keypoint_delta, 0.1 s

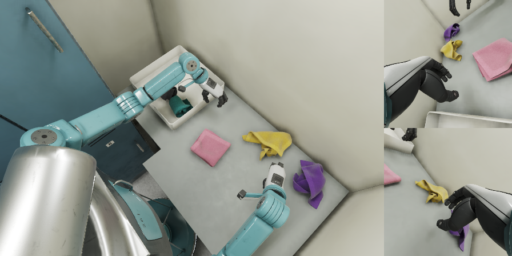R 226 806 176, 9 98 15, 49 -17 85, 44, tips 15 17 124, 21 76 125, 4 77 126. L 37 816 509, 0 100 0, -93 0 36, 38, tips 15 -20 124, 21 -73 125, 4 -73 125. Base. Camera 1744, -6 90 43, 100 7 0

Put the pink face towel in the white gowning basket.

R500500500497500496501499504t500500500i500500500m501500500 L499502495496500503503500498t500500500i500500500m500499499
